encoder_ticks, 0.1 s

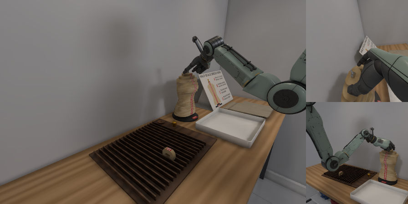R joints 22 11 114 -29 -72 91, 633 -313 318, 76 -13 -63, -18 -98 -1, 52, tips 19 7 149, 20 105 150, 8 52 89, -13 48 79. Torso joints 741. Camera 285 552 416, 57 -76 -31, -81 -59 -2
2301,2177,3341,1722,1228,3086,52,19,7,149,20,105,150,8,52,89,-13,48,79,741

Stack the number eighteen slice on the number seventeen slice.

2305,2177,3377,1731,1197,3066,55,19,5,148,20,107,150,8,53,89,-13,48,80,741
